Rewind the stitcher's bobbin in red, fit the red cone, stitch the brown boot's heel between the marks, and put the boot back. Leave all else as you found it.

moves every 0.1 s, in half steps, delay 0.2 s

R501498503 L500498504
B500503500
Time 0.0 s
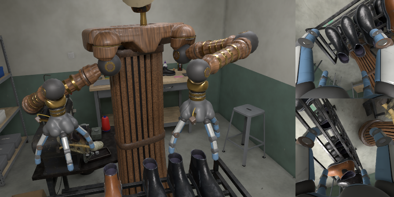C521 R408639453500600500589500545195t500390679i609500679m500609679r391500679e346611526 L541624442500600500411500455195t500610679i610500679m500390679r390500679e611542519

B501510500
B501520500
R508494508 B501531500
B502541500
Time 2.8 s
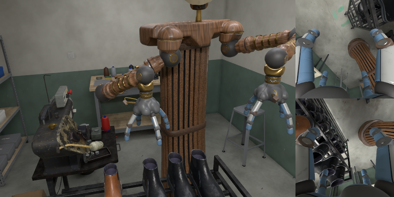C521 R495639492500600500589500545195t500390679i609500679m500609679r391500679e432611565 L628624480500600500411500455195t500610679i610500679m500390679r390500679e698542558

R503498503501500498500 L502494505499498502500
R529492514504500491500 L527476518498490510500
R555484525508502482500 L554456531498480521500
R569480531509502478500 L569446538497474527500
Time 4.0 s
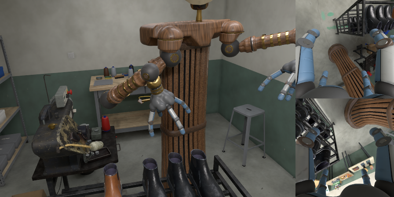C521 R524632503534593514585463539195t500390679i609500679m500609679r391500679e439620559 L654600493462592488442466426195t500610679i610500679m500390679r390500679e731543590

R566484530510502476500e527532492 L561448534498476525500
R564484529509502478500e527534492 L561450536498476525500
R562484528509502478500 L559448536497476527500
R564484529510502476500 L559448536497476527500
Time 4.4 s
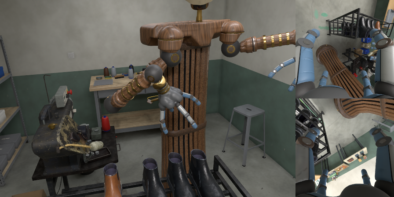C521 R539628509550584519577447534195t500390679i609500679m500609679r391500679e444627558 L667588500447582478465456417195t500610679i610500679m500390679r390500679e742547609

R564486529510502476500 L559450536497476527500
R564486529510502476500 L559450536499476528500
R564484529510502476500e541546500 L559448536499474528500
R564484529510502476500e545548501 L559448536497474527500
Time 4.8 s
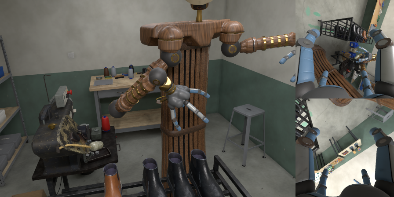C521 R554625515564573524568432528195t500390679i609500679m500609679r391500679e450635557 L680577506437570466491450414195t500610679i610500679m500390679r390500679e748553627

R564486529510502476500e545548506 L556450537495476526500
R562486528511502479500e544548508 L556450537497476527500
R562486528509502478500 L557448535497476527500
R562486528510504476500 L555448534497476527500
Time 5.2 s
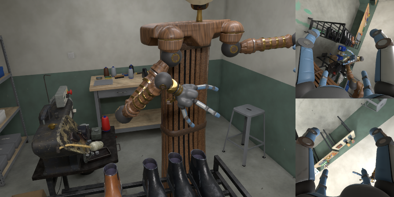C521 R569621521576559528555419522195t500390679i609500679m500609679r391500679e458645558 L693565513432556452518449416195t500610679i610500679m500390679r390500679e751558644

R562486528510504476500 L555450534497476527500
R562486528510502476500 L555448534495474526500
R562486528509502478500 L554448536495474526500
R562486528509502478500e569552527 L553450535497476527500
